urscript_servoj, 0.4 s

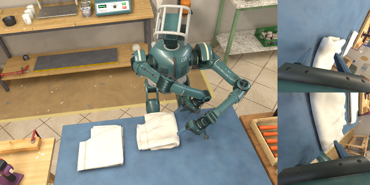R joints 103 -22 -120 83 -67 103 -85, 317 11 61, 1 -72 -69, 0 -69 72, 65. L joints 75 34 -89 91 -71 46 44, 485 -8 59, 0 -72 -69, 1 -69 72, 71. Torso joints 334. Base. Camera 1273 -287 1289, -70 3 -72, 10 99 -6
servoj([1.7942, -0.3882, -2.1010, 1.4518, -1.1702, 1.8056, -1.4768]) # right
rq_move(103) # right
servoj([1.3168, 0.5880, -1.5491, 1.5941, -1.2382, 0.8093, 0.7764]) # left
rq_move(91) # left
set_torso([0.334])
set_base([0.000, 0.000, 0.0000])

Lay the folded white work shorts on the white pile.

servoj([1.7684, -0.3620, -2.1351, 1.4921, -1.1978, 1.7664, -1.4596]) # right
servoj([1.2951, 0.5579, -1.5615, 1.5699, -1.2575, 0.7844, 0.7753]) # left
set_base([0.000, 0.000, -0.0001])
